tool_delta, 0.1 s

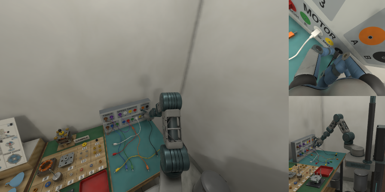R 9 679 744, -33 71 62, 88 0 47, 21, tips 0 -22 157, -23 0 94, 0 17 158, 17 0 122. Base. Camera 761, 0 51 86, 100 0 0

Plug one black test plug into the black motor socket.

R491497494498500502501t500500500i499500505m500500500r507500486 B500500500
